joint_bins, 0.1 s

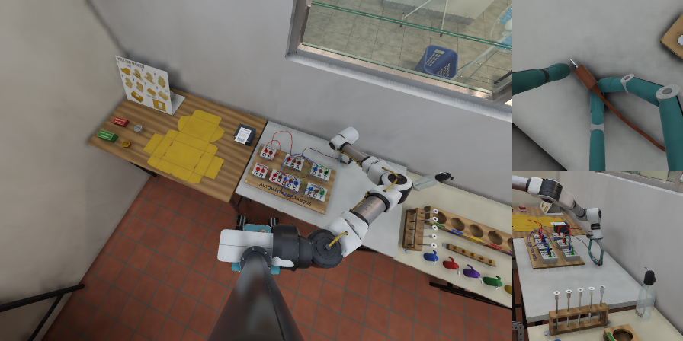R joints 83 56 -113 82 75 -73 -45, 571 -542 15, -7 -30 -95, 21 93 -31, 23, tips 0 -40 200, 6 3 199, -6 3 200. Torso joints 412. Base. Camera 42 -7 1109, 36 3 -93, 8 -100 -1

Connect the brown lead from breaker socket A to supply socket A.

128 128 127 128 127 127 129 32 128 128 128 128 128 128 128 128 128 128 128 128 128
